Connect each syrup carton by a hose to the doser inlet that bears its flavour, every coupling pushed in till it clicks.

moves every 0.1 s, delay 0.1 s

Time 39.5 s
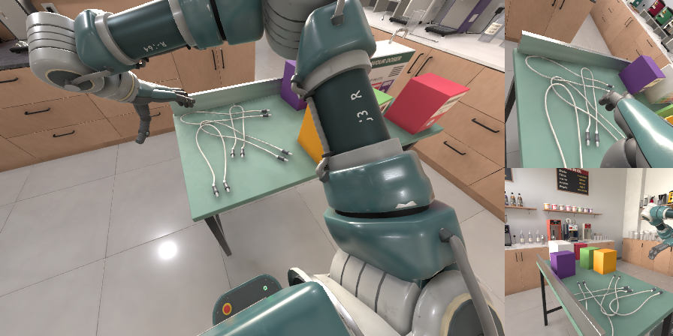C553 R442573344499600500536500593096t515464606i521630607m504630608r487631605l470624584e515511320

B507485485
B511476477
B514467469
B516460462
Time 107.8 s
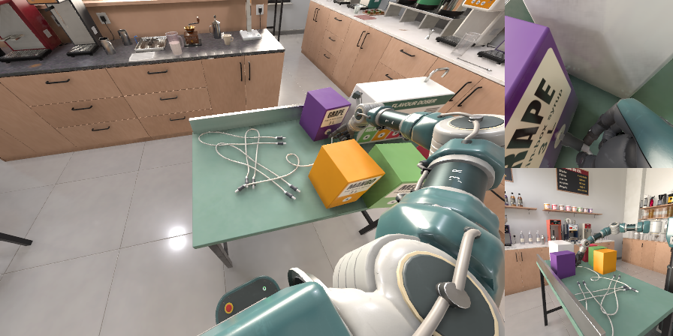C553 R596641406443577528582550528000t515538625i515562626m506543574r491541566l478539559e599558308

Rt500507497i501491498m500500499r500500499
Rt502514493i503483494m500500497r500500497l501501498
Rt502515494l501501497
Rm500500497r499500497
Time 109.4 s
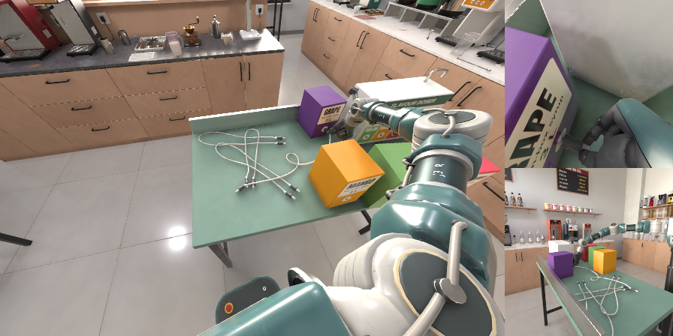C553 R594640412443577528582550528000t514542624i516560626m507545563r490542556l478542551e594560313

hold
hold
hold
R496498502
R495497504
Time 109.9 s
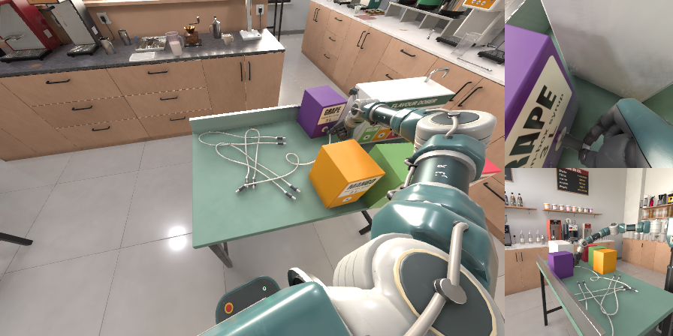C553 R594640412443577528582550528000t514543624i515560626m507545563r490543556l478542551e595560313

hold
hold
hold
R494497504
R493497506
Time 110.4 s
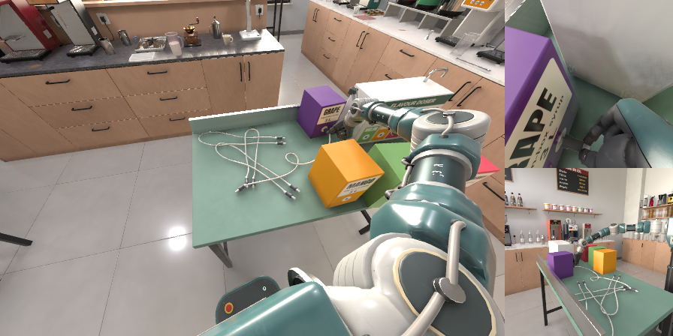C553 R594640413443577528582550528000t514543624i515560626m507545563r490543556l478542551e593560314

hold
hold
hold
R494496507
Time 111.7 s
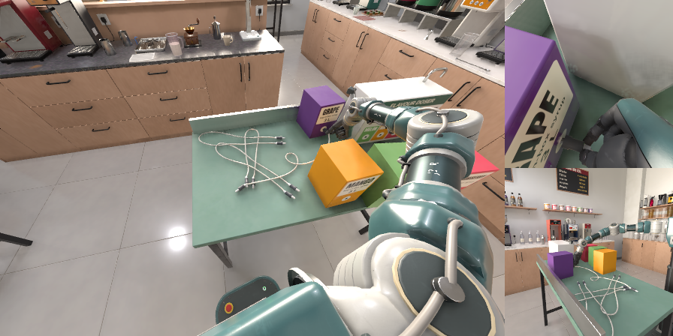C553 R593640414443578527582550527000t513543624i515560626m507545563r490543556l478542551e592560316

hold
hold
R490495509
R488495511
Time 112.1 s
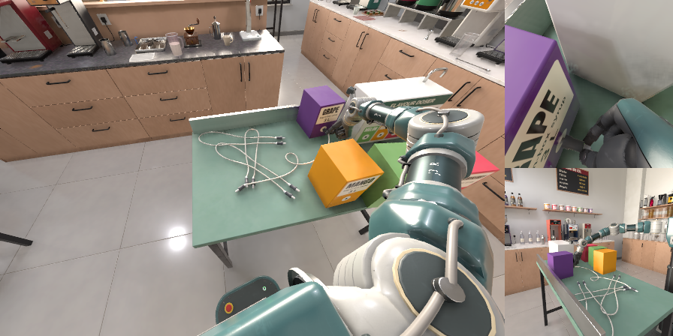C553 R593640414443578527582550527000t513543624i515560626m507545563r490543556l478542551e592560316

hold
hold
hold
hold
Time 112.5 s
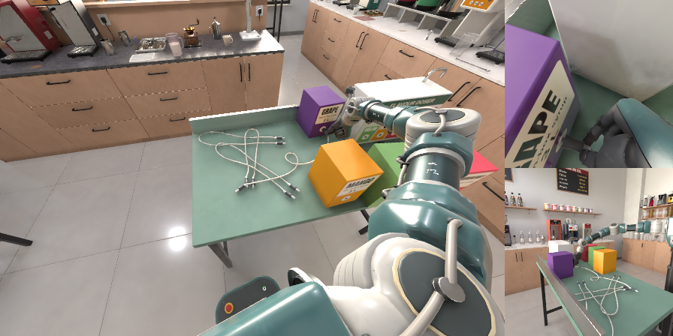C553 R592640415443578527582550527000t513543624i515560626m507545563r490543556l478542551e591560317

R490495512
R489495513
R488494513
hold
hold
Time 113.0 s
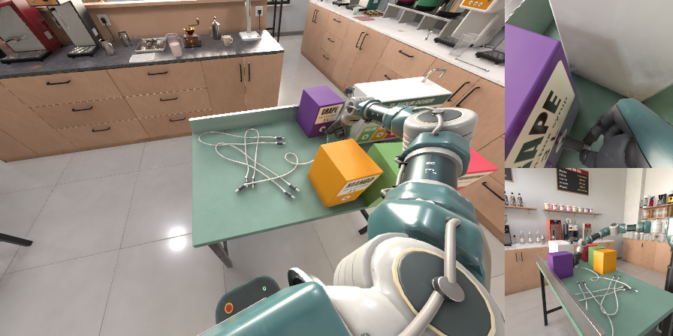C552 R592640415444578527582550526000t513543624i515560626m507545563r490543556l478542551e590561318

hold
R489494511
R488493511
hold
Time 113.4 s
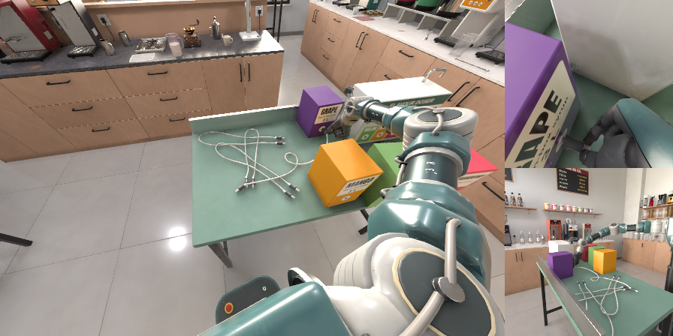C552 R591640415444578527582550526000t513543624i515560626m507545563r490543556l478542551e590561318

hold
hold
hold
R492493510
R491492510
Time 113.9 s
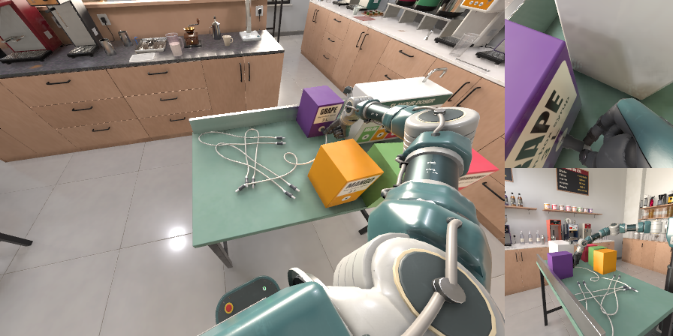C553 R591640415443578526582551526000t513542624i515560626m507545563r490543556l478542551e591560317

hold
R491492510
hold
hold
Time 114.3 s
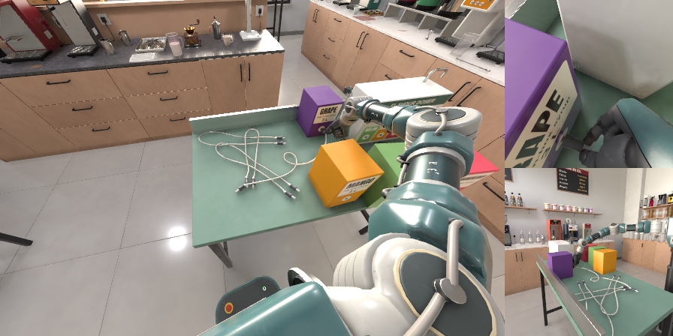C553 R590640414444578527582550526000t513543624i515560626m507545563r490543556l478542551e591560317

hold
R491495507503510501500
R490496504504519501500
R491496504504516501500
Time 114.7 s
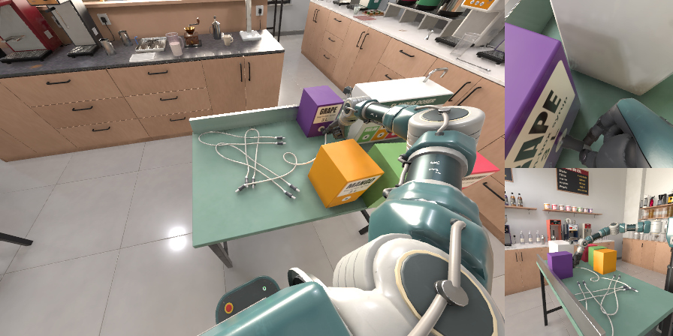C553 R590640414446578532584550519000t513543624i515560626m507545563r490543556l478542551e592559316

hold
R493496505
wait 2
R492496507
R491496508501499500500
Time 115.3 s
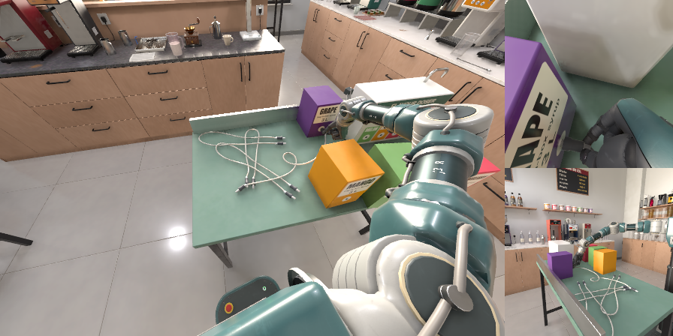C553 R589640414450577539586550511000t512544623i515561626m507545563r490543556l478542551e593558315

hold
R492496508
hold
hold
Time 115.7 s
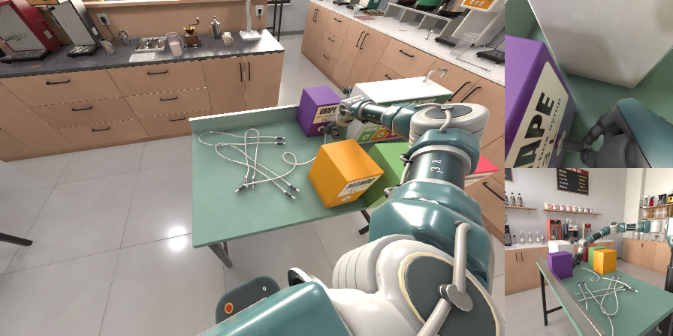C553 R589640414450578538586550510000t512544623i515561626m507545563r490543556l478542551e592558316

R491495509
R489494510
R489494511
hold
hold
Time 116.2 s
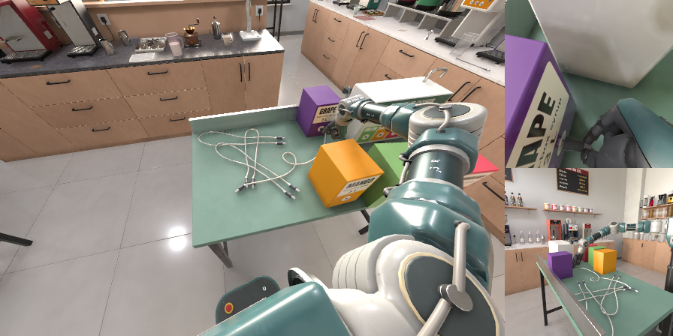C553 R589640415451578538586550510000t512544623i515562626m507545563r490543556l478542551e591558317

R488494512
R487493513
R487493513
hold
hold
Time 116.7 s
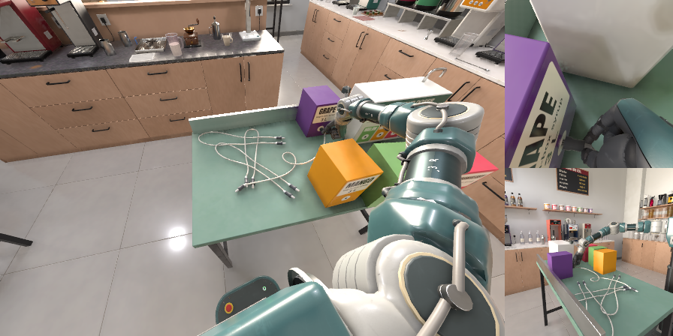C553 R588639415451579537586550509000t512545623i515562626m507545563r490543556l478542551e590558318

R486493514
R484493515
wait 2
R486494515
hold
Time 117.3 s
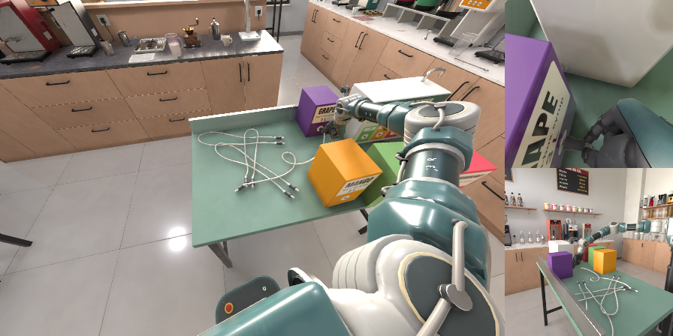C552 R588639416451579537587549508000t511546622i515563626m507545563r490543556l478542551e589558319

hold
R484493516
R483492518
hold
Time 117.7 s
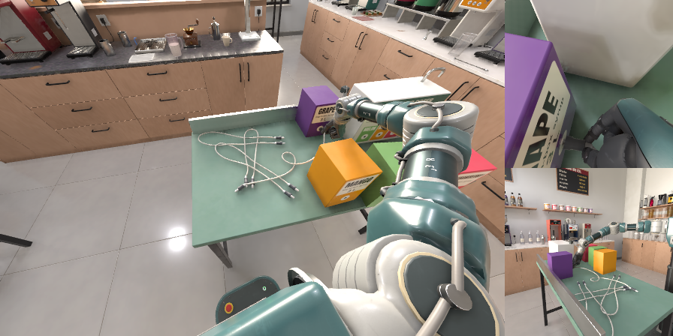C552 R587639416452579537587549508000t511546622i515564626m507545563r490543556l478542551e589558319

hold
R482491517t509531482i509459478
R481490516t511540472i512450468
Rt511540470i512449465
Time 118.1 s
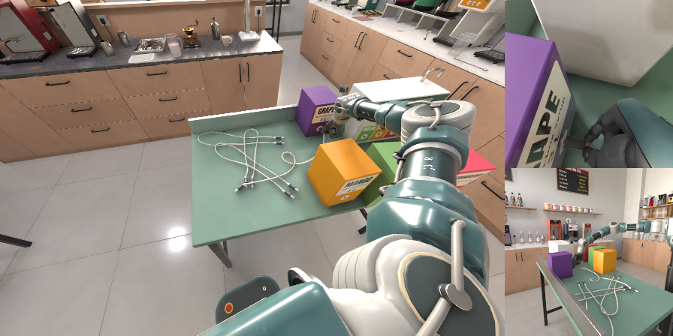C552 R586639416452579537587549508000t511548622i515566626m507545563r490543556l478542551e588558320

Ri513446465
Rt509530476
hold
R490495513t508526480i513442468
R494496508503499501500t508523484i512445473
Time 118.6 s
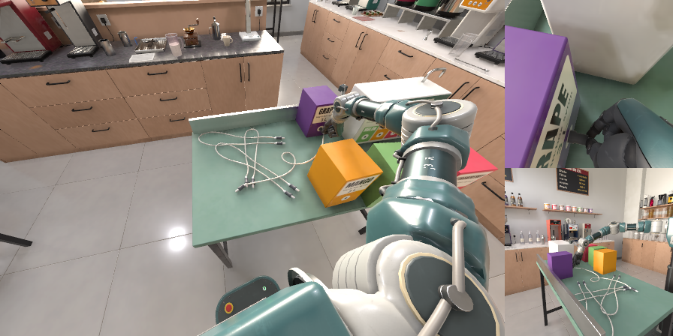C552 R585638417451579537587550508000t513558617i514573626m507546562r490543556l478542551e588558320

R498498503501500500500t507521486i510449477
R501499499t505509494i508457484m500499503r500499502l500500501
R501500497t502486504i503481496m500500504r500498506l501498505
R503501497t501469506i501499499m500498510
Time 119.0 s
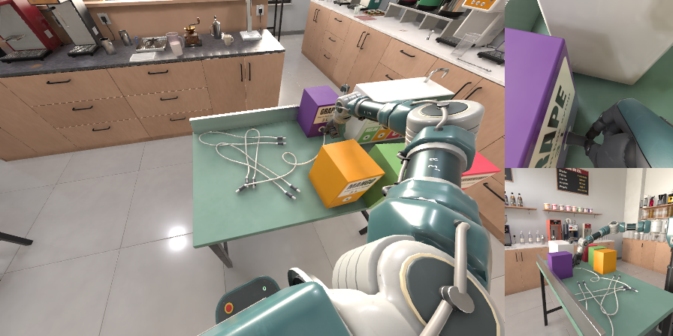C553 R588638415452579538587549506000t514554619i514569626m507545564r490542557l478542552e590557317

R504500497t501468505i501504499m500499505l501498506
Rt501469503i500507500m500500503r500500502l500499504
Rt500488501i500505500m500500502r500500502l500500503
R501499497500500500500t500498500i500501500m499500504r500500502
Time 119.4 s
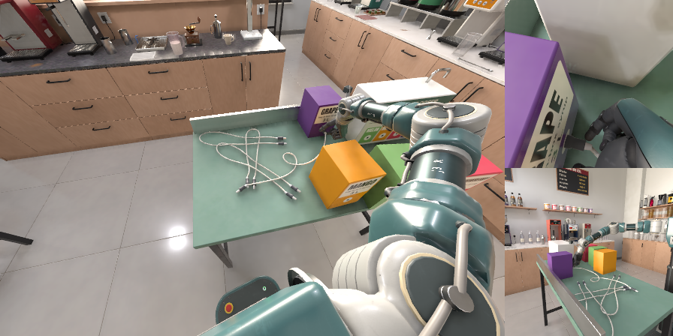C553 R589639414451579538586550508023t515520624i515572625m507544570r490541562l478539558e592557315

Rt500504500r500500502
Rr500500502
Rm500500501r500500502
hold
R499498498
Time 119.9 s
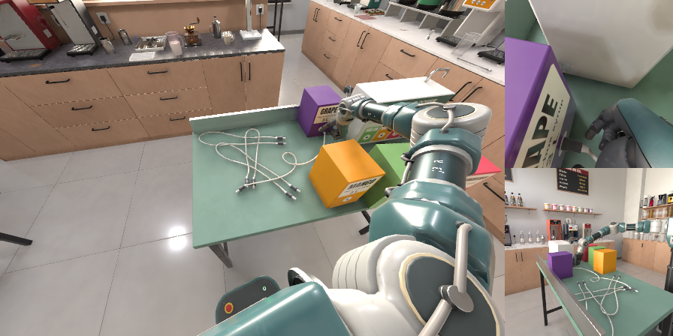C553 R590639414451579538586550508021t515522624i515572625m506544574r490540565l478539559e592557315

hold
R500498498
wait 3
R501495497t500504500i500496500
R502491495
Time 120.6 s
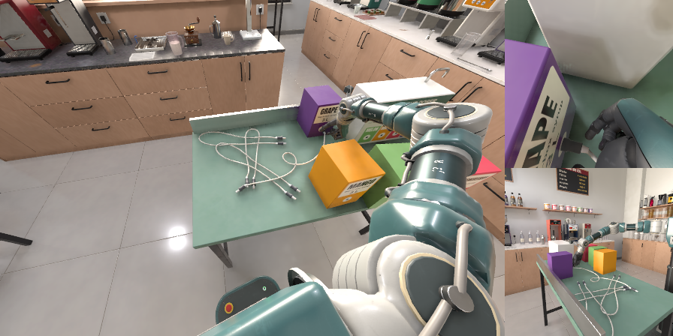C553 R590639414451579538586550508021t515522624i515572625m506544574r490540566l478539559e593557315

R501486490500497499500i500496500
R496483485500494498500t500504499i500496499
R484481479500487496500t501514497i501487497m500500498r500500498l501500498
R471481474501480495500t500503500i500497500m501500500r500499500l501500500
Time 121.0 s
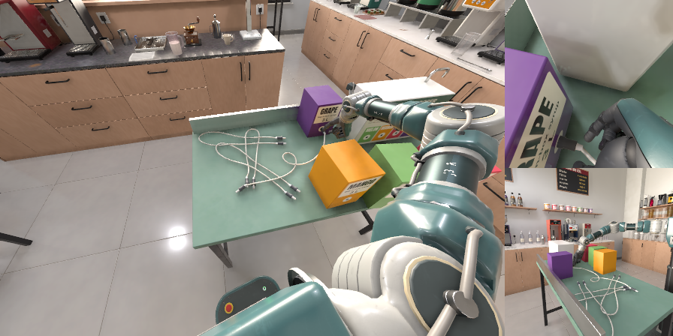C553 R590634410451580536587548511014t515526624i516568625m506544574r490540566l478539559e597555311

R460483470501475494500t500510498i501490498m500500498r500500498l500500499
R454485469501473494500t499492502i499507502m500500501r500500501l500500501
R449488469502471495500
R448491470502471496500
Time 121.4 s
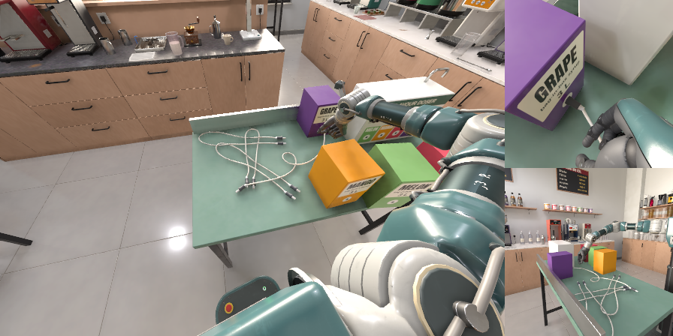C553 R575628399449583520582541539002t516535623i516560624m506544573r490540565l479539558e604554302

R447496470500471498500
R446498471499471499500t500499500
R445500470500470499500
R446500469501470499500
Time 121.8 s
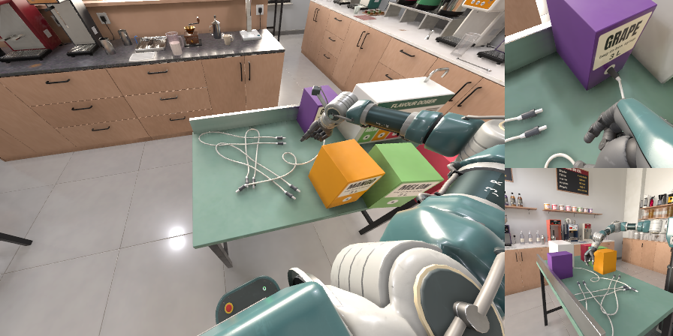C553 R554626386448586499561537570014t515527625i515567626m506544574r490540566l479539559e606555300

R449501466502471499500
R451502464503472499500e497498504
R453502463504472500500e496497504
R453502462505471500500e495498506
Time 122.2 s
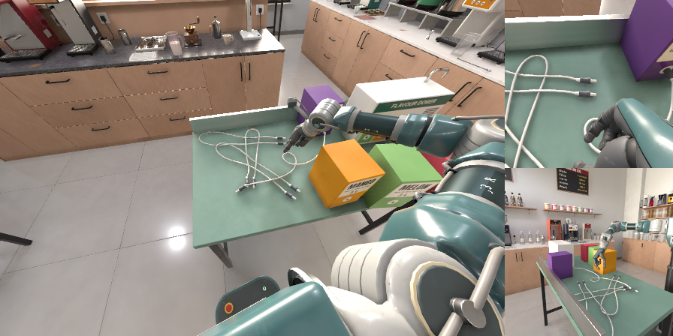C553 R533627372455587481527534590014t515527625i515567626m506544574r490540566l479539559e605555302

R453502462505471500500e493498509
R453502462505472501500e491498512
R453503462505472501500e488498515
R455504462505473502500e485499517
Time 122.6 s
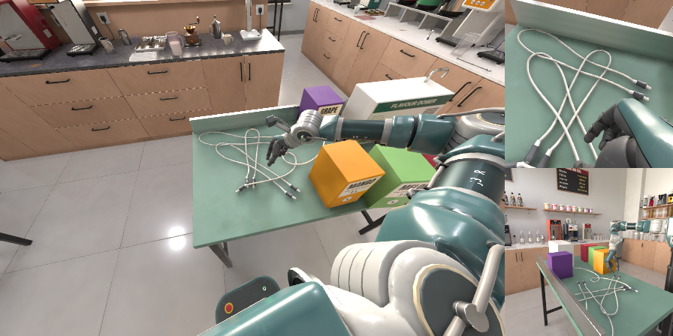C553 R514628357465589471488527596014t515527625i515567626m506544574r490540566l479539559e601553306

R461508467504476502500
R469511474503481502500
R480513483501488501500
R490511490501494501500
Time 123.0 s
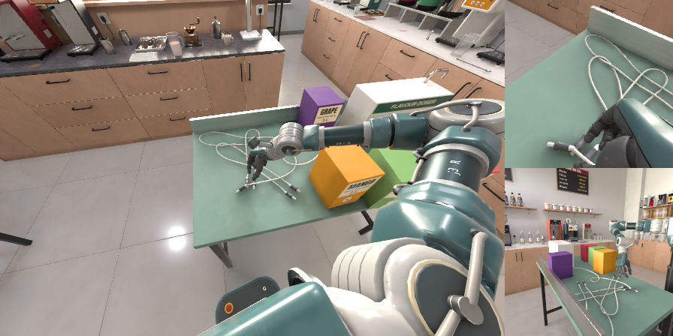C553 R498632344475590465456521587014t515527625i515567626m506544574r490540566l479539559e595554313

R497506496
hold
hold
R499500499
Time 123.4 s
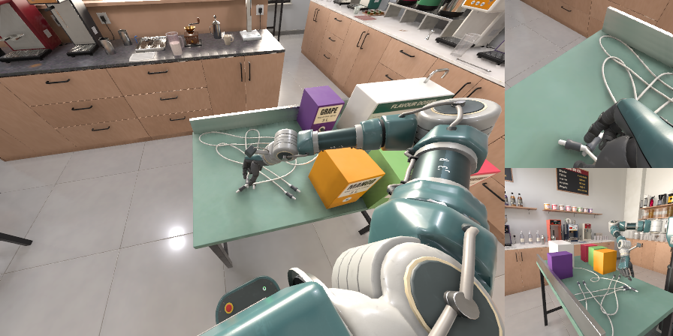C553 R496635341476590465451520585014t515527625i515567626m506544574r490540566l479539559e593555315

Rt500501500i500499500
R497503500
R495507501499499501500
R492512502498498502500
R491514502498498503500
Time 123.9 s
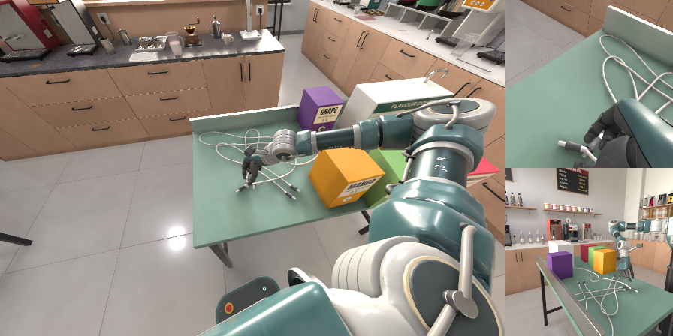C553 R495637342475590464451520585013t515527625i515566626m506544574r490540566l479539559e592555316

R492513502499498502500
R494510501499498502500
hold
R499501499
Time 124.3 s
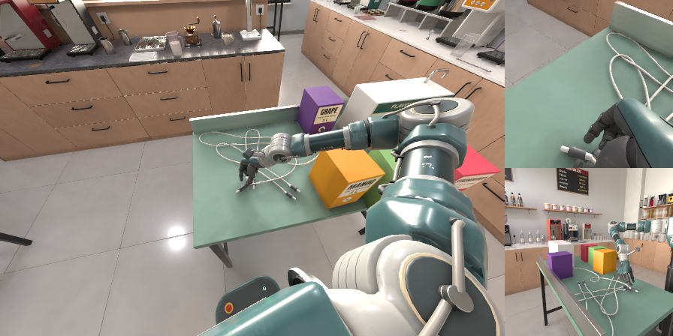C553 R492642343474588461447521582012t515528625i515566626m506544574r490540566l479539559e588557319

hold
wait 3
R499501499
hold
R499501499
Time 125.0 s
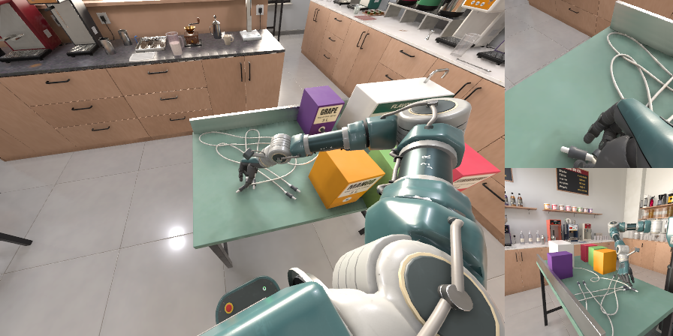C553 R492642343473588461447521582012t515528625i515566626m506544574r490540566l479539559e588558319

hold
hold
hold
R498503498501500499500
R497507497502500498500e493500505
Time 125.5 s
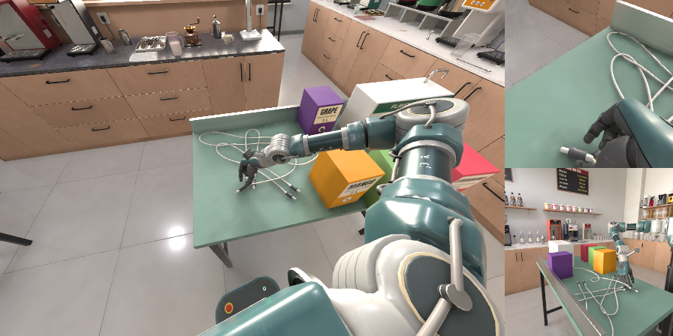C553 R492643343473588461447521582012t515528625i515566626m506544574r490540566l479539559e588558319

R497512496
R498514496501500498500
R500513496
R500509497
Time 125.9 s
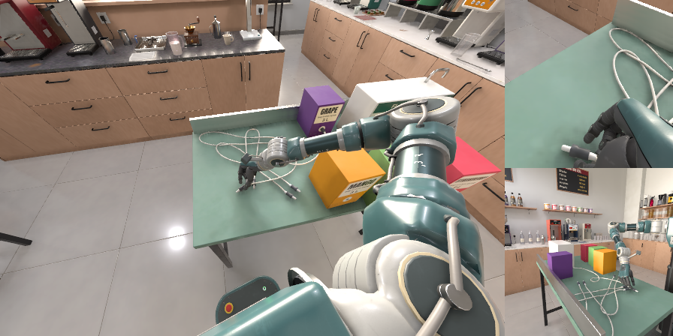C553 R491647343476589462447520583012t515528625i515566626m506544574r490540566l479539559e585558321

hold
hold
hold
Rt500505500i500495500
hold
